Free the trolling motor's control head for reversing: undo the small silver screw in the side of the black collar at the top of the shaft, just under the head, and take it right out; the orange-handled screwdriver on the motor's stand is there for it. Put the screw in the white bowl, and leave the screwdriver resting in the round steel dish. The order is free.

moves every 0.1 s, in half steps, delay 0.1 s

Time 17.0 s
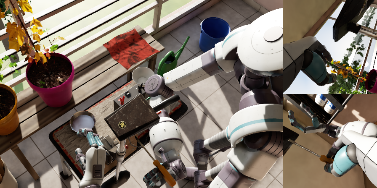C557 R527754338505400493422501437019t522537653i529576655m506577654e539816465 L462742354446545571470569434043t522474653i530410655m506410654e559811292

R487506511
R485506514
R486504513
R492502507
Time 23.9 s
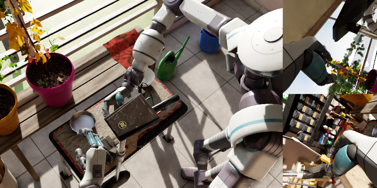C557 R481828429511512401405531493019t523538653i528577655m506576655e557756561 L462742354446545571470569434043t522474653i530410655m506410654e559811292

R397564538558490524500
R405568537558490524500
R411572534559490522500
R421578533559488522500t503528490i501478492
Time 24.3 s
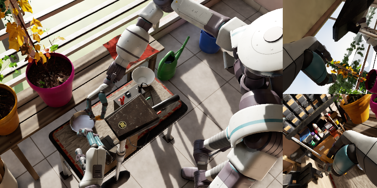C557 R459843439513552415402517495018t523538653i528577655m506576655e542744550 L462742353446545571470569434043t522474653i530410655m506410654e559811292

R429580531559488522500
R438586531558488520500
R448592530559488518500
R460586525553490517500e477548457 L500500500
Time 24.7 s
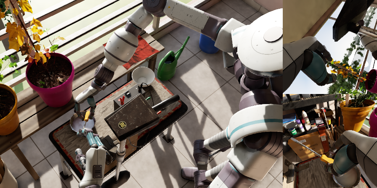C557 R444862447510583445401506490019t522538653i530577655m506577655e530742536 L462742353446545571470569434043t522474653i530410655m506410654e559811291

R474578522545490514500e493566475
R486564517533492510500e503566488
R493550512524494507500e507558495
R501530505514498504500e507540500
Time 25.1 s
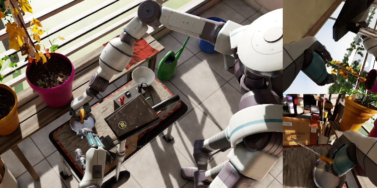C557 R436878454505597476401501484019t522538653i530577655m506577655e526751528 L462742353446545571470569434043t522474653i530410655m506410654e559811292

R502512501506500501500e505520503
Re503506502
hold
hold
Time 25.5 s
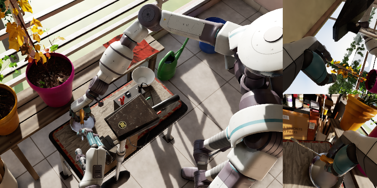C557 R436882456504598482401501483019t522538653i530577655m506577655e527756528 L462742353446545571470569434043t522474653i530410655m506410654e559811292

R502510501
R500520500502500501500
R498530499
R497538498501500503500
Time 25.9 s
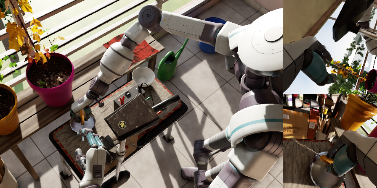C557 R436884456504598483401501483019t522538653i530577655m506577655e527758528 L462742353446545571470569434043t522474653i530410655m506410654e559811292

R498542499
R498536499502502501500
R497526501502502501500
R500520500
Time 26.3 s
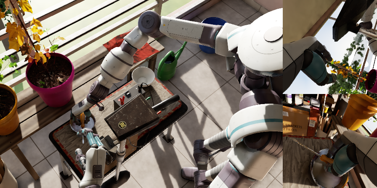C557 R436892456503599483401500483019t522538653i530577655m506577655e527765525 L462742354446545571470569434043t522474653i530410655m506410654e559811292

R502512501
hold
hold
hold
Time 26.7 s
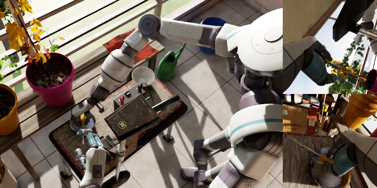C557 R436895456502599484401500484019t522538653i530577655m506577655e528768524 L462742353446545571470569434043t522474653i530410655m506410654e559811292

R501500498
R501504498
R500510500t502528490
R500512500
R500510500
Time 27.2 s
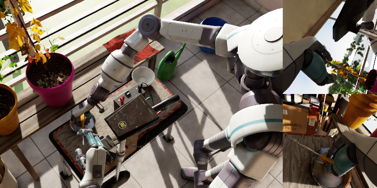C557 R436896456502599484401500484019t522538653i530577655m506577655e528769524 L462742353446545571470569434043t522474653i530410655m506410654e559811292

R500510500
R500510500
R500510500
R500500500
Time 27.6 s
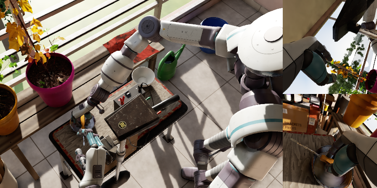C557 R436898456502599484401500484019t522538653i530577655m506577655e528771523 L462742353446545571470569434043t522474653i530410655m506410654e559811292

hold
hold
hold
hold
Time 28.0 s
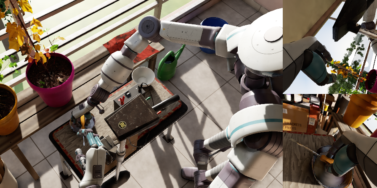C557 R436898456502599484401500484019t522538653i530577655m506577655e528771523 L462742353446545571470569434043t522474653i530410655m506410654e559811292

hold
Rt502523493i499483494m500493497
Rt501509498i500493498m500497499
Rt500499500i501500500m500501500
Ri501501500
Ri500501500m500501500
Rt500500499i500501500m500501500
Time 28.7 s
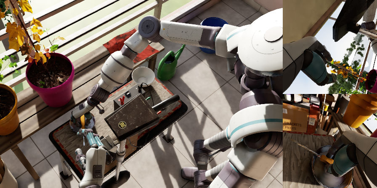C557 R436898456502599484401500484022t522535654i530578655m506578655e528771523 L462742353446545571470569434043t522474653i530410655m506410654e559811292

Rt500498500i500502500m500503500
Rt500494500i500507500m500507500
Rt500493500i500508499m500507499
Rt500496500i500505499
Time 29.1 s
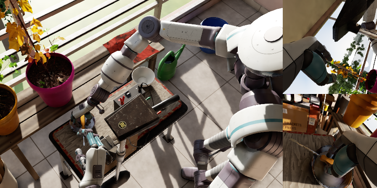C557 R436899456502599484401500484028t521533653i530581655m506581655e528771523 L462742353446545571470569434043t522474653i530410655m506410654e559811292

Rt500499500m500501500
Rt500501500
hold
Rt500501500
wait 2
R500480500
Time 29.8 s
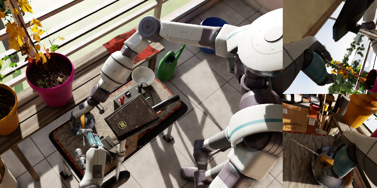C557 R436899456502599484401500484035t521530653i530586654m506585655e528771523 L462742353446545571470569434043t522474653i530410655m506410654e559811292

R502454501
R503424502
R511412502
R511412502
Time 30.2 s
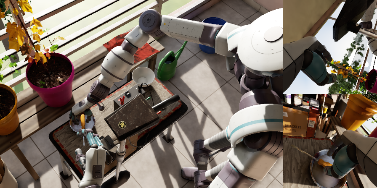C557 R436887456502599484401499484035t521530653i530586654m506585655e528765527 L462742353446545571470569434043t522474653i530410655m506410654e559811292

R509426501
R507446500
R504462500e498462508
R503480499
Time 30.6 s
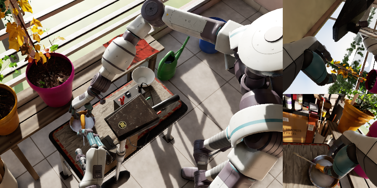C557 R438874456502599484401499484035t521530653i530586654m506585655e530753533 L462742353446545571470569434043t522474653i530410655m506410654e559811292

hold
hold
hold
hold
hold
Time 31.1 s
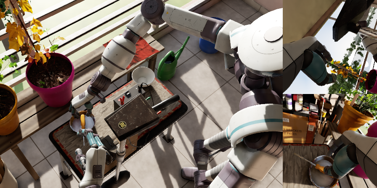C557 R438871456502599484401500484035t521530653i530586654m506585655e529750534 L462742353446545571470569434043t522474653i530410655m506410654e559811292

Rt500499500i500502501m500499499
Rt500490502i498513503m500490493
Rt499474502i495526502m501477474
Rt500467500i493536498m502471453
Rt501468497i494526497m503481451
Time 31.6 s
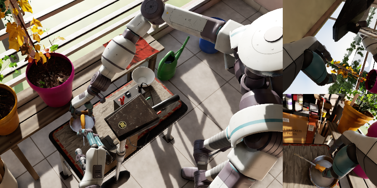C557 R438871456502599484401500484052t521513656i527606657m506567637e529750534 L462742353446545571470569434043t522474653i530410655m506410654e559811292

Rt501479496i496517496m501493471
Rm501498489
Rm500500494
hold
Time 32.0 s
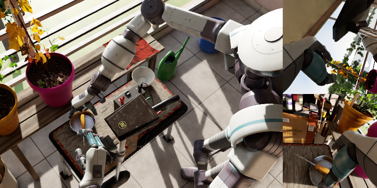C557 R438871456502599484401500484082t522487652i522626654m508554598e529750534 L462742353446545571470569434043t522474653i530410655m506410654e559811292

hold
hold
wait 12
R512486491489504496500t500509502i500498501
R524470482477508492500t500512502i500494501
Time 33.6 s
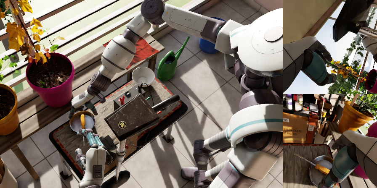C557 R438871456502599484401500484083t522487651i522626654m508554593e529750534 L462742353446545571470569434043t522474653i530410655m506410654e559811292

R541450473464512486500t500514501i500491500
R554440466453514482500t500512500i500490500
R563436462446514481500t499511500i499490500
R568438463445514480500t499511500i499490500
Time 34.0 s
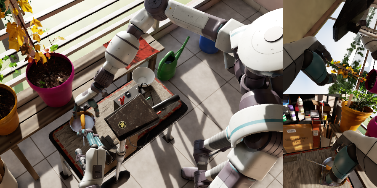C557 R444863450507593465401504490065t522500653i522618655m508554593e535748541 L462742353446545571470569434043t522474653i530410655m506410654e559811292

R572440463445512480500t500511500i500490500
R575440462444512481500t500511500i500490500
R578442462444510481500t500510500i500489500
R583444465442508480500t500509500i500489500
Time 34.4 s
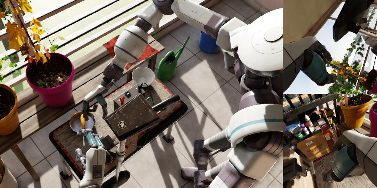C557 R460847440512568428401515497043t521515653i521604655m508554593e545749552 L462742353446545571470569434043t522474653i530410655m506410654e559811292

R584442463442508480500t500509500i501489500e524488523
R586446462443506479500t500509500i501489500e528510523
R589448461442506480500t500509500i501489500e529522521
R591448462442504480500t500509500i501489500e526528515
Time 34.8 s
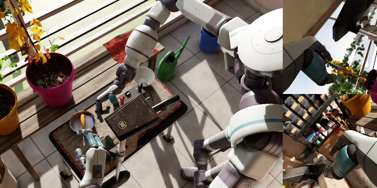C557 R477833431513532406403526495025t521526653i522590655m508554593e552749559 L462742353446545571470569434043t522474653i530410655m506410654e559811292

R590448464442504480500t500510500i501489500e525538509
R591448462440502479500t500510500i501494500e520544505
R589452461441502478500t500503500i501495500e514550499
R586452462443500479500t500503500e509556492
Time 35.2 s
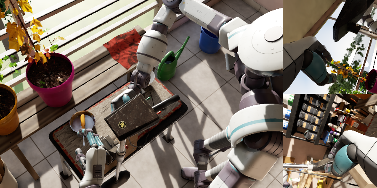C557 R495820423511490401407534486008t521538653i523577655m508554593e558757562 L462742353446545571470569434043t522474653i530410655m506410654e559811292

R583452460443500479500t500502499i500496499m500500499e505562484
R579452460443500479500t501509497i501490497m500500497e499568474
R573454457441500478500t500501500i500499500m500501500e493576464
R568456454441500478500t500504499i500497499m500500499e489582455
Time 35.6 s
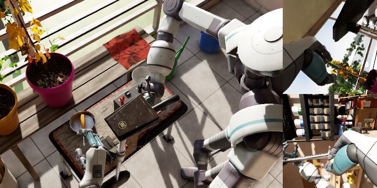C557 R512808415506451413412539472000t522542652i524572654m508554592e560769559 L462742354446545571470569434043t522474653i530410655m506410654e559811292

R558454451444500477500t501507498i501494498m500500497e485588443
R550454448444500477500t500498501i500504501m500500501e482590434
R544454444444500477500i499506502e481596420
R536454442444500477500m500500503e481596408
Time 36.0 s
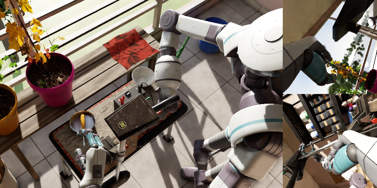C557 R524797406496421439418537457000t522547651i525567653m508554590e557786548 L462742354446545571470569434043t522474653i530410655m506410654e559811292

R524454438444500477500e482598395
R515452435444502477500e483596384
R505450431447502476500e486590372
R495450428447500476500e490582365
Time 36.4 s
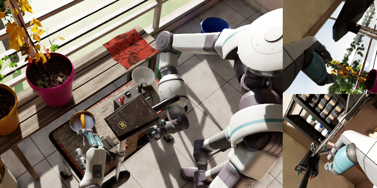C557 R528787395481405476423529444002t522541653i524574655m508554593e553806527 L462742354446545571470569434043t522474653i530410655m506410654e559811292

R486450425446500478500e492574353
R478446423446502478500e496562343
R466446418446502478500e497550337
R458444416446500478500e500536332
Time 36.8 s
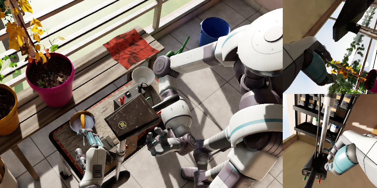C557 R525776381467407515425516435002t522541653i524574655m508554593e551821497 L462742354446545571470569434043t522474653i530410655m506410654e559811292

R450444414445500480500e503522331
R446440418448500482500e503506338
R448440450464500486500e495492389
R453444485480498491500e470470453
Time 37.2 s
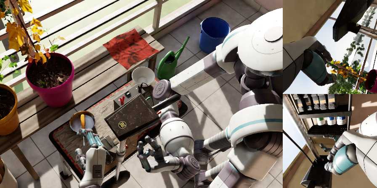C557 R515766367457422546426501433002t522541653i524574655m508554593e551826461 L462742353446545571470569434043t522474653i530410655m506410654e559811292

R463454513e448454498
R474462522e456460516 L500498504
R487480515e480482514
Re495494504
